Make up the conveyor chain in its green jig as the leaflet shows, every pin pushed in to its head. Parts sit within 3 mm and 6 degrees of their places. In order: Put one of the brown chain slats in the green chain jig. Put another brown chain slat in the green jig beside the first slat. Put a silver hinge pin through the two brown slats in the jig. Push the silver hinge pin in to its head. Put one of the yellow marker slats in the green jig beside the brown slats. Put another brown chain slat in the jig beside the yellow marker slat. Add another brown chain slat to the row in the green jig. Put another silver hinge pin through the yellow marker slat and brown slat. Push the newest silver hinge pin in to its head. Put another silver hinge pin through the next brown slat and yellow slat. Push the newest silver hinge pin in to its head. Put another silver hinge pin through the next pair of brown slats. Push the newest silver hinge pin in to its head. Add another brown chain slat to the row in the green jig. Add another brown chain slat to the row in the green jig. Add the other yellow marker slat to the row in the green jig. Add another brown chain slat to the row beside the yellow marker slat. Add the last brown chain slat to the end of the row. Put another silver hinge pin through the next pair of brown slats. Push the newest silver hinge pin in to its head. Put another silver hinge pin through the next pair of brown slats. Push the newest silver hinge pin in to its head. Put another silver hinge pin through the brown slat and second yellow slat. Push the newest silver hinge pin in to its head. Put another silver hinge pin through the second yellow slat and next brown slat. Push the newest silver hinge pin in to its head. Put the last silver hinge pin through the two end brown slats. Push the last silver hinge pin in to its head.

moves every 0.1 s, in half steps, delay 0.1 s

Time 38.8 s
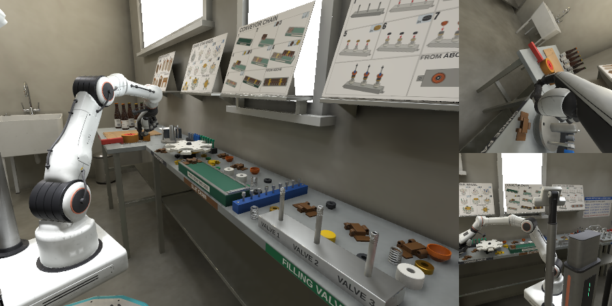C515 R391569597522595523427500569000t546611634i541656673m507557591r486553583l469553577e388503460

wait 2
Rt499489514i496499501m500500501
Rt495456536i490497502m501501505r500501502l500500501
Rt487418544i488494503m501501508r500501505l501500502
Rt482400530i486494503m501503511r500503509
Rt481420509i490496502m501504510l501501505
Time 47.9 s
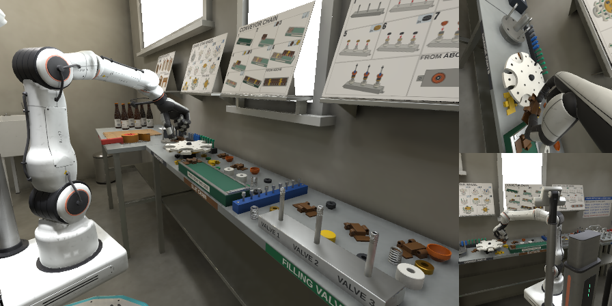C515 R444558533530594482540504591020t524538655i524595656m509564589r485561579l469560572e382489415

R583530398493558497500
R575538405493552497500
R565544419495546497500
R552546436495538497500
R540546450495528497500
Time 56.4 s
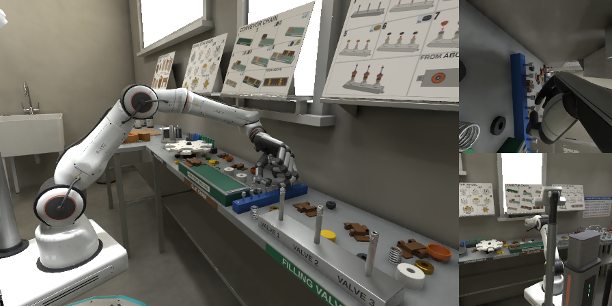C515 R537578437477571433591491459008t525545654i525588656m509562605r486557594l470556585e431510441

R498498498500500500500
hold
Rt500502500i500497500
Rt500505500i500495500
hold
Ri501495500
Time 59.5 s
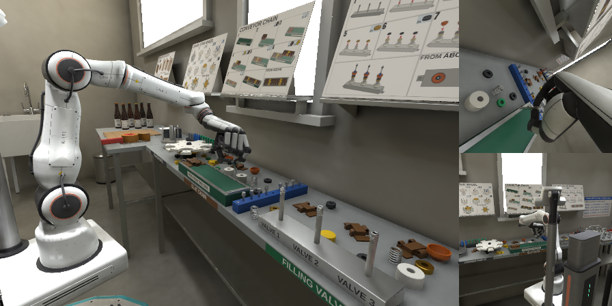C515 R501565459512594467586474456000t525552654i527579656m509564589r486561579l469559572e391490422

R382494554547526481500
R382500556547526481500
R386504555547526479500
R388510557547526477500
R395516559545524478500
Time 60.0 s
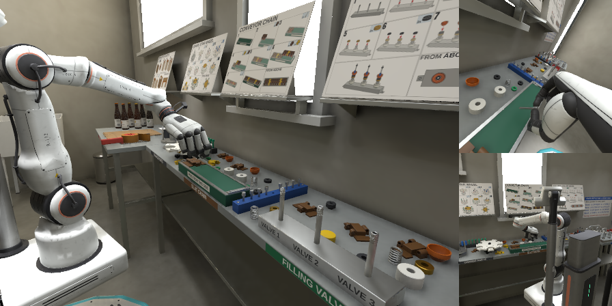C515 R471564476531595506567482428000t525552654i527579656m509564589r486561579l469559572e376489405

R405524562541522478500
R416530562539520477500
R432538561533516478500
R447544558525514481500
R469544552520510486500
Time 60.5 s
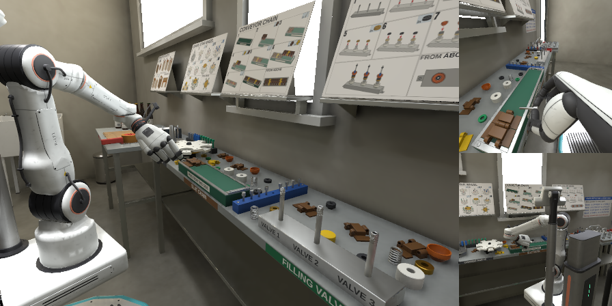C515 R449571493556578528550496414000t525552654i527579656m509564589r486561579l469559572e379489404

R485540543514506489500
R497530531509504494500
R505522519
R507510507
hold
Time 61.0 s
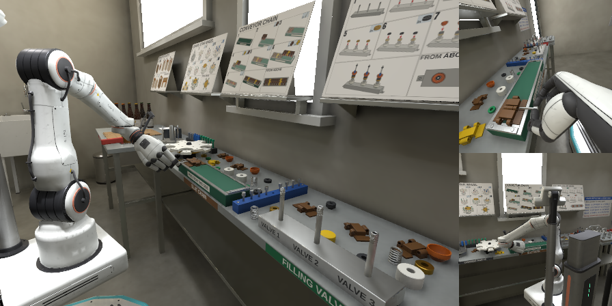C515 R447580502563571532545500411000t525552654i527579656m509564589r486561579l469559572e381489419

R500498500
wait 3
R502500498
hold
hold
R502498498
hold
hold
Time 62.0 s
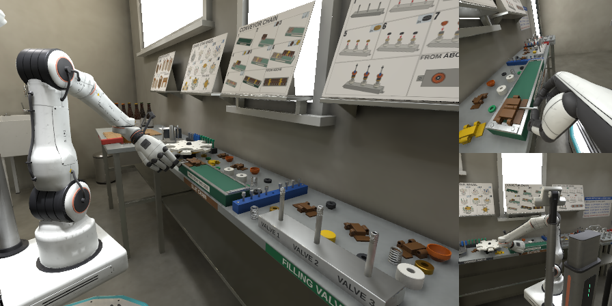C515 R447580502563571532545500411000t525552654i527579656m509564589r486561579l469559572e381489419

R500500500500502500500
R500500502500508500500
R503500506500510500500
R507500505
R509500503
R506498501t502508497
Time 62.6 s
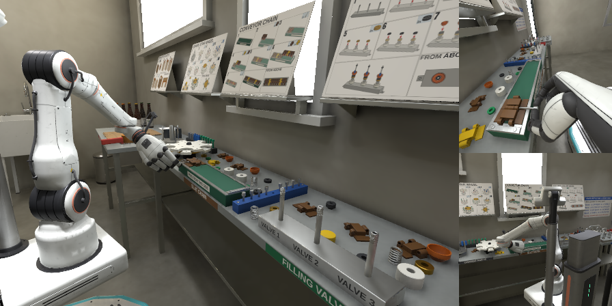C515 R448580503564571529541500409000t525552654i527579656m509564589r486561579l469559572e381489423

R504498501
R504498501
R504500501
R504500501498500500500
R504498501
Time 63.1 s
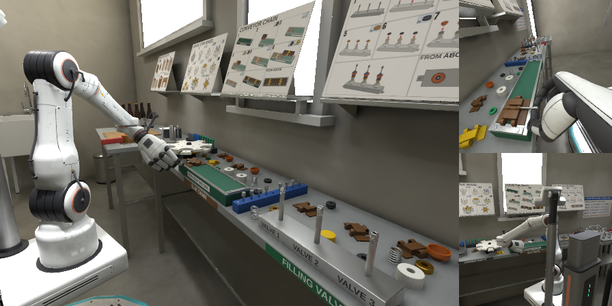C515 R449580504564571529541500409000t525552654i527579656m509564589r486561579l469559572e382489423

R504498501498500502500
R506498501
R507498503500500502500
R507496503500500502500
R504498501
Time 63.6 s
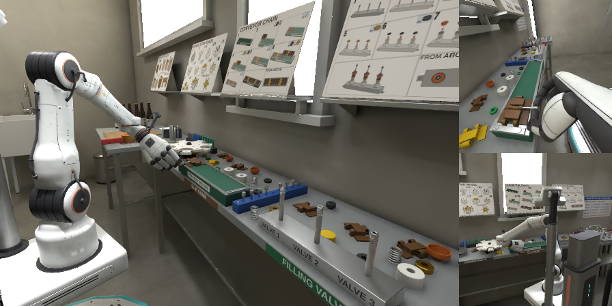C515 R450580505563572528541499409000t525552654i527579656m509564589r486561579l469559572e382489425

R504498501
hold
hold
hold
R502500500t501504498i500496498
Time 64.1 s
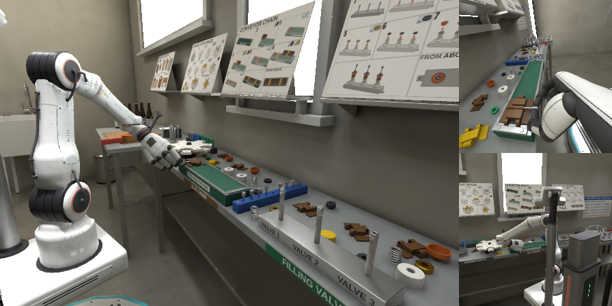C515 R451580505563573528541500409000t525552654i527579656m509564589r486561579l469559572e382489425

R504498499t500501500i500499500
Rt500499500i500501500
R500498498t500498500i500501500
Rt500498499i500502499
R497500496t500497499i500502499
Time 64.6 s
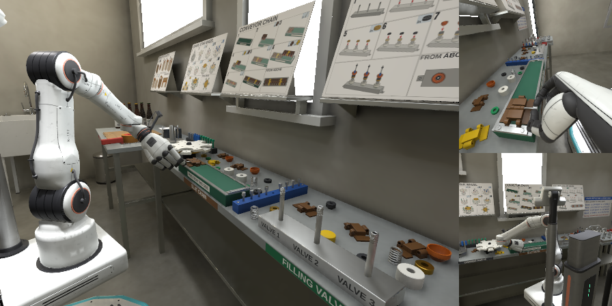C515 R451580505563573528541500409001t525550654i526581657m509564589r486561579l469559572e382489425

R495500493t500494500i499507499m500499505r500499502l500499502
R488498490t500496501i499506500m500498510r500497509l501497508
R479498485m500497511r500499507l500499506
R472498481m499499510r500499504l500499503
R479498487498500502500r500497505l501498504
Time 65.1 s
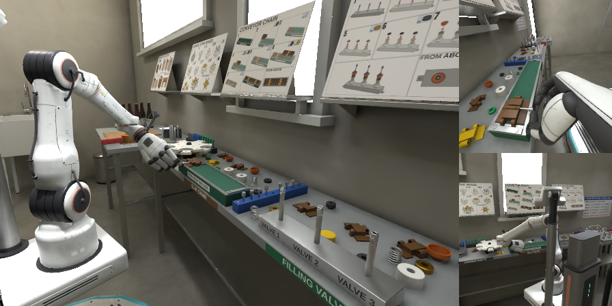C515 R448580503563573528541500409008t525545654i525588656m509561600r486559587l469557579e382489423

R493498495m500500503r500497505l502498505
Rm500501502l501498504
Rt499500500r500500503l500500502
R504500497r500501502l500501502
R508498488495492509500m500500501r500501502
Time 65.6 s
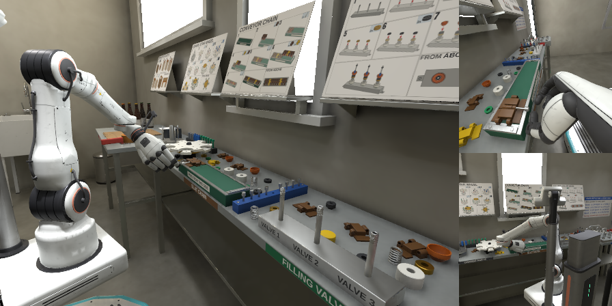C515 R446580502562573527541499409009t524545655i525588656m509562605r486556592l469555583e381489421

R513498481491484520500
R519496480492482522500
R522498486491484518500
R520498496494490511500
R517498505
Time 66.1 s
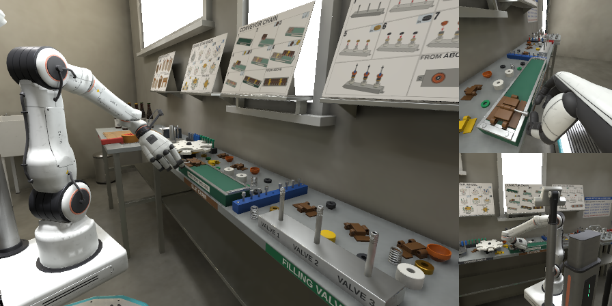C515 R449580499546584529553500415009t524545655i525588656m509562605r486557594l470556585e381488413

R516498507
R514498510
R516496509
R516496509t501500500
R516498507
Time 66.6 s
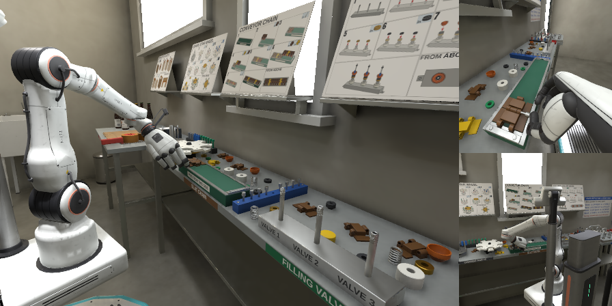C515 R454580501546584529553500415008t524545654i525588656m509562605r486557594l470556585e381489415

R516498507
R513498506
R509500505
hold
R504500501
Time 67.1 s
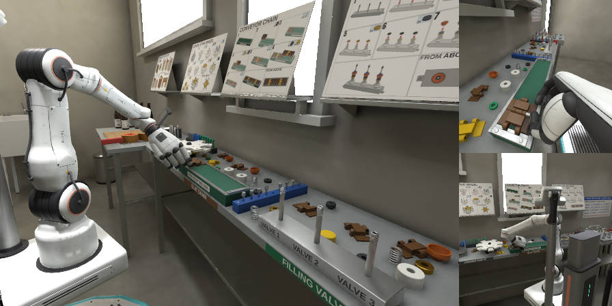C515 R456579503546584529553500415008t523546653i525588656m509562605r486557594l470556585e382489418

hold
Rt502499502
R500500500t503499502
R491498494
R483496487t503499502
R486496488
Rt499500499
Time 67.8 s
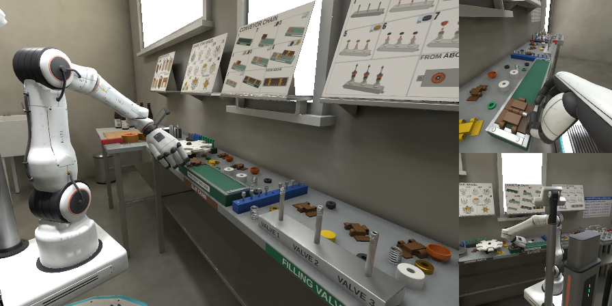C515 R454579501546584529553500415009t525545656i525588656m509562605r486557594l470556585e381489416

hold
hold
R498484498498492502500t500497500i499503500
R498470498497482505500t499492500i498508500
R507460507495466509500t499488501i498512500
R522458522494452511500
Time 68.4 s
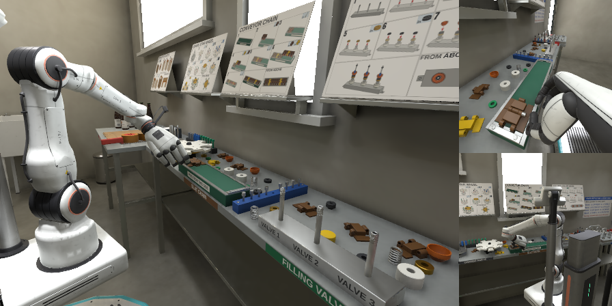C515 R453576501543585530558500419013t524542655i525591656m509562606r486557594l470556585e380488412

R537462536492440512500
R545472547488434512500t500498499
R550482554488434510500
R553488558487434508500
R553492556487436506500
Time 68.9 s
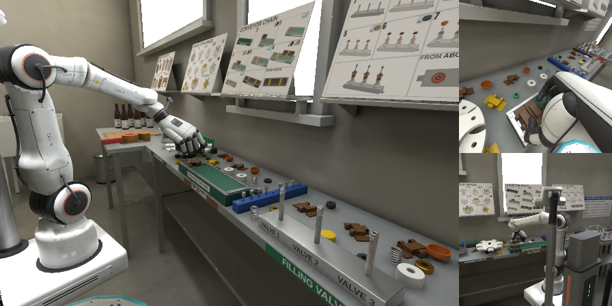C515 R461568512513592537592503460027t523532655i523601656m509562606r486557594l470556585e377489406

R550496554488440502500
R544502553488444500500
R540508552487446498500
R537512550489446496500
R535518551489444496500
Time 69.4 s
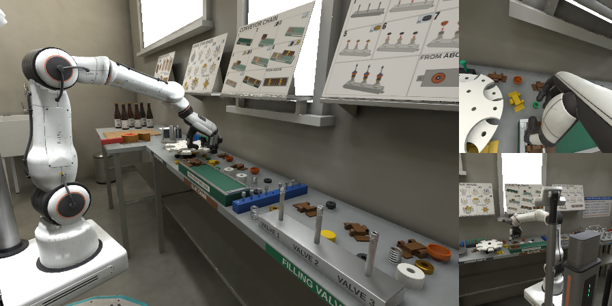C515 R473569527492597523599505515028t524532654i523601656m509562606r486557594l470556585e385489419

R531524547489444494500
R527530546488442490500
R518536544490444488500
R511542537494446487500
R503544526496454489500
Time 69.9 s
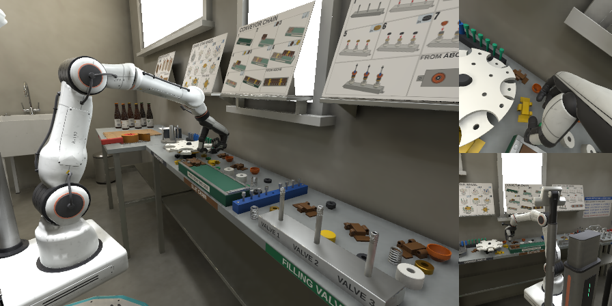C515 R480576539491600504578504563028t523532654i523601656m509562606r486557594l470556585e398493433

R497540519498462488500
R494530511501474492500
R495520505501484496500
R496510501
R498504498502498500500
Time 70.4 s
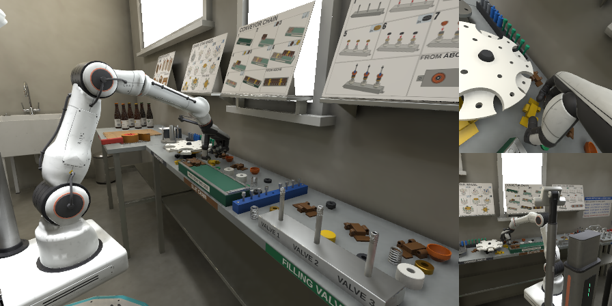C515 R481585543500600499555501584028t524532654i523601656m509562606r486557594l470556585e402495437

hold
R500498498
hold
R503504495
R505510493
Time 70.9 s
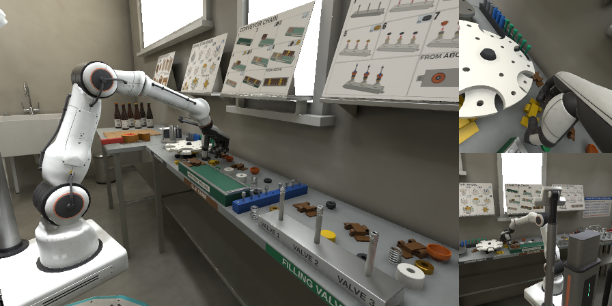C515 R481586543500600500554500584028t524532654i523601656m509562606r486557594l470556585e402495437

R503518495
R502522498
R500516498
hold
hold
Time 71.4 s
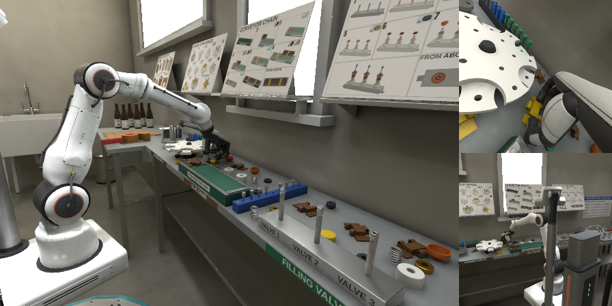C515 R481590543500600500554500584027t524532654i523600656m509562606r486557594l470556585e403495437

Rt501508500i501495500
hold
hold
Rt500499500i500499500
Rt499502499i500496499m500500497r500500498l501500498
Rt500506497i501492497m500499495r500500496l501500496
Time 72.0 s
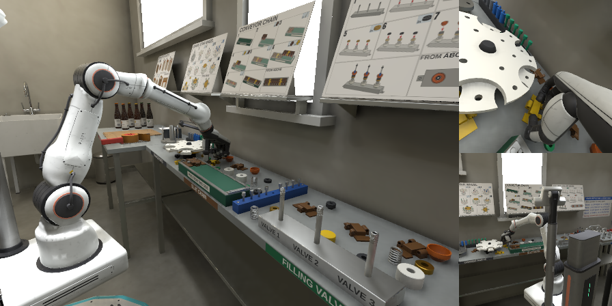C515 R481590543500600500554500584021t524537655i524597656m509562606r486557594l470556585e403495437

Rt500508497i501492497r500500496
Rt501509497i501491497m500500495r500500496l501501496
Rt501509498m500500495r500500496l501501496
Ri501492498r500500496
Rm500500496r500501496l500501497
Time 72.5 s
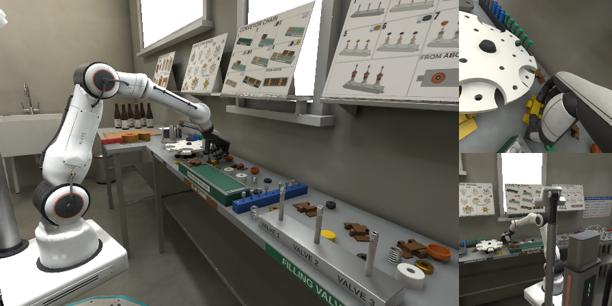C515 R481590543500600500554500584019t524538654i524596656m509561598r486557588l470557579e403495437

Rm500500496r500501496l500501497
R500496498
R500482498m500501496r499501496l500501497
R499466496500498500500
R500452486500490500500
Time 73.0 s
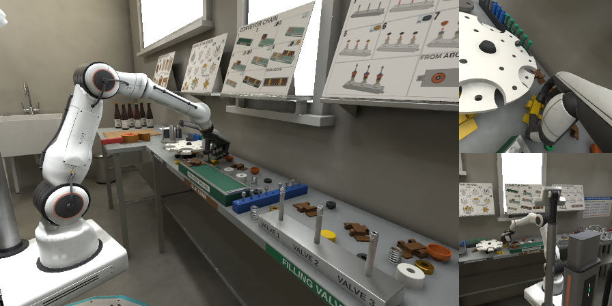C515 R481589543500600500554500584019t524538654i524596656m509561592r486558583l470558575e402495437

R501448473500478500500m500502498r500502498l500501498
R501448459500468502500
R501452449498462502500
R500462441498456502500r499502499
R497468436500454502500
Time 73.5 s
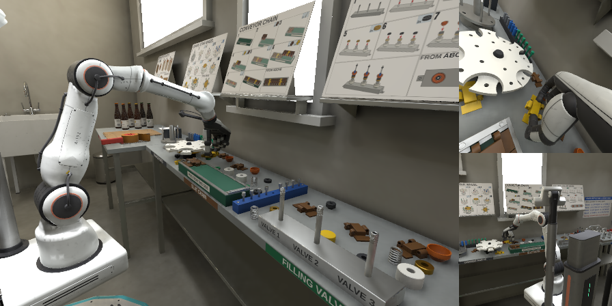C515 R482576535500600499534501594021t524538654i524596656m509564589r486560579l469560572e401493432

R495472428500450502500
R494478422501448504500
R495484418499446504500
R495490414499444504500
R494496410498440502500
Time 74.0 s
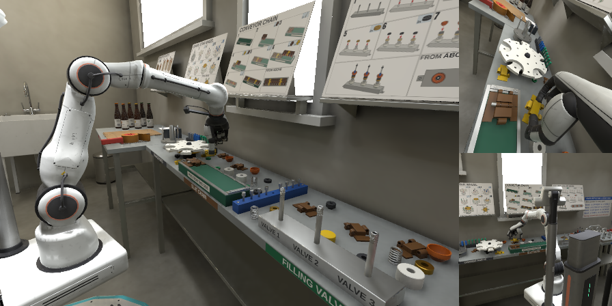C515 R481570515501600500489500599021t524538654i524596656m509564589r485561579l469560572e403493427

R492504408496440503500
R493512416497446505500
R495518426497452505500
R495526440495460505500
R496530456495470505500
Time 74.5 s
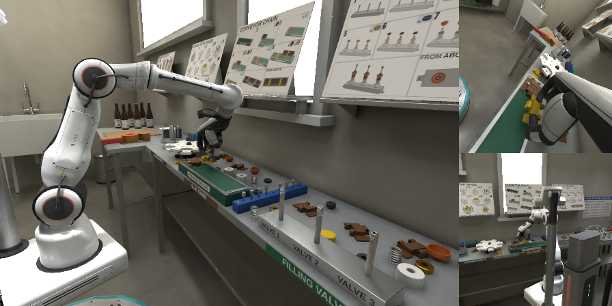C515 R479572493502600501441500581021t524538654i524596656m509564589r485561579l469560572e409494425

R497528472496482503500
R497526482496490503500
R496522491
R500518498
R500510500
